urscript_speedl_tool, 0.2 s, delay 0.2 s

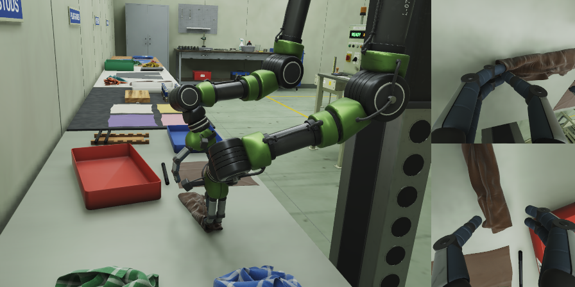R -50 414 1020, -16 96 -21, -96 -21 -20, 74, tips 0 -46 145, 12 45 147, -12 45 146. L 6 454 867, -7 97 25, -25 -26 93, 0, tips 0 6 145, 12 -5 147, -12 -4 147. Base. Camera 1316, 1 29 96, 100 -4 0

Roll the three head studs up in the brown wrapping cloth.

speedl(in_tool([0.000, 0.000, 0.000, 0.00, 0.00, 0.00]), a=5) # right
rq_move(103) # right
set_thumb([0.000, 0.000, 0.000]) # right
set_index([0.000, 0.000, 0.000]) # right
set_middle([0.000, 0.000, 0.000]) # right
speedl(in_tool([0.001, 0.002, -0.004, -0.01, 0.00, 0.00]), a=5) # left
rq_move(255) # left
set_thumb([0.000, 0.000, 0.000]) # left
set_index([0.000, 0.000, 0.000]) # left
set_middle([0.000, 0.000, 0.000]) # left
set_base([0.000, 0.000, 0.00])
